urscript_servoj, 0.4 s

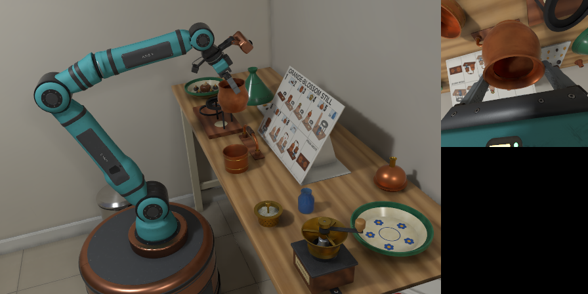R joints -3 -30 112 2 72 -4, 443 23 250, 44 5 -90, -11 99 0, 102. Camera 236 -1487 872, 8 86 -50, 99 -14 -9
servoj([-0.0449, -0.5150, 1.9474, 0.0273, 1.2483, -0.0658])
rq_move(18)

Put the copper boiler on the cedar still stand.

servoj([-0.3812, -0.5099, 1.9116, -0.0119, 1.2751, 0.0461])
rq_move(49)
